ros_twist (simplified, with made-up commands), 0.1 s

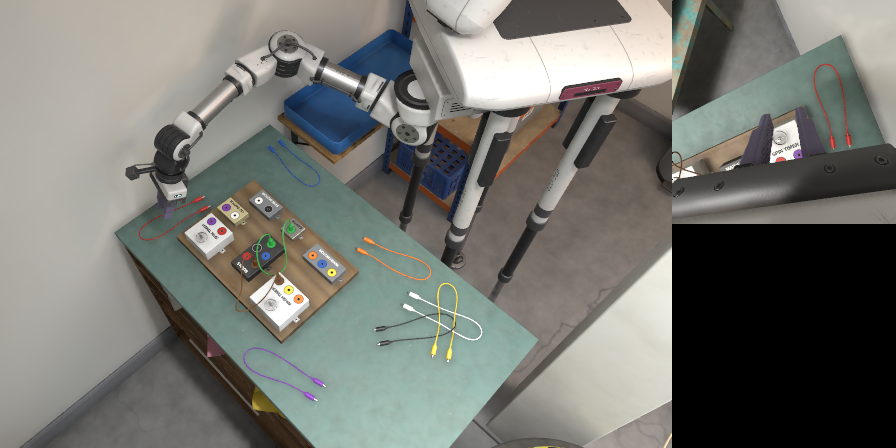R 898 41 202, 31 11 -94, 33 -94 0, 28. Base. Camera 678 909 1385, -14 -52 -84, -97 23 2

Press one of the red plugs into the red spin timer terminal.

twist: {linear: {x: -0.070, y: -0.115, z: -0.049}, angular: {x: -0.38, y: 0.73, z: 0.01}}
gripper: {position: 0.028}
cmd_vel: {linear: {x: 0.000, y: 0.000}, angular: {z: 0.00}}
